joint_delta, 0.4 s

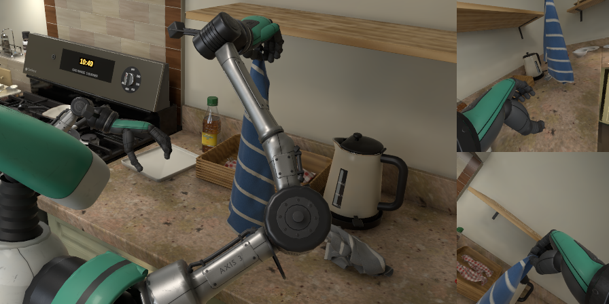R joints 132 39 -66 92 -122 80 -135, 571 -137 1399, 66 5 -75, 75 6 66, 0, tips 12 49 121, 18 55 126, 3 53 125, -12 48 122, -28 50 109. L joints 64 46 -23 100 96 -73 1, 543 134 1091, -2 -54 -84, -71 61 -37, 60, tips 15 -9 124, 21 -84 125, 4 -84 125, -13 -84 122, -27 -87 109. Torso joints 201. Base. Camera -308 -611 1638, 78 47 -42, 54 -84 4

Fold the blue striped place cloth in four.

R500500500500501500500500t506520489i502482492m502492496r500500500l500500500 L500500500500500500500501t500500500i500500500m500501500r500500500l500500500
